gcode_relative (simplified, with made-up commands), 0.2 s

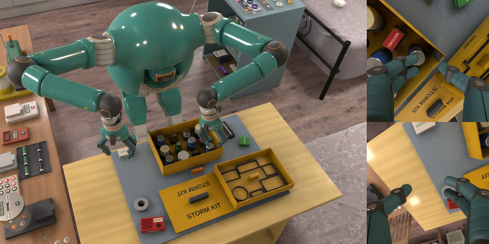R 465 -278 896, 1 0 -100, 39 92 0, 53, tips 0 -35 146, 12 35 147, -12 35 147. L 482 85 805, 13 15 -98, 77 61 19, 31, tips 0 25 145, 12 -23 146, -12 -23 146. Base. Camera 1184 -361 1893, -59 26 -76, 37 93 3

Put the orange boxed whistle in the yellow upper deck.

T1 G91 G1 X10.0 Y41.3 Z-10.6 A-0.1 B0.0 C2.7 S53.0
T2 G91 G1 X31.0 Y18.5 Z13.6 A-0.7 B2.0 C-7.0 S32.8
T2 M100 (middle) 0.0 -1.7 0.0
